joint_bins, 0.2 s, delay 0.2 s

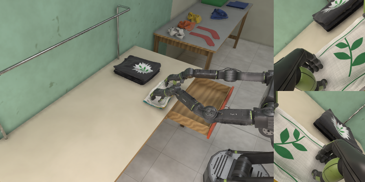R joints 74 -4 -60 28 33 -45 32, 752 -35 824, 18 2 -98, 98 9 18, 26, tips 15 27 124, 21 68 126, 4 68 125, -13 69 122, -28 71 109. L joints 70 14 -59 42 41 -46 24, 755 163 825, 19 -2 -98, -98 8 -19, 28, tips 15 -26 124, 21 -68 126, 4 -68 125, -12 -68 121, -28 -71 109. Torso joints 338. Base. Camera 205 1360 1968, 40 -66 -63, -84 -54 3

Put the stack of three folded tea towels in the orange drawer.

126 137 124 144 131 120 131 78 128 127 128 128 128 128 128 128 128 128 128 128 128 128 128 128 128 127 133 126 121 132 76 128 128 128 128 128 128 128 128 128 128 128 128 128 128 128 128 128 128 128
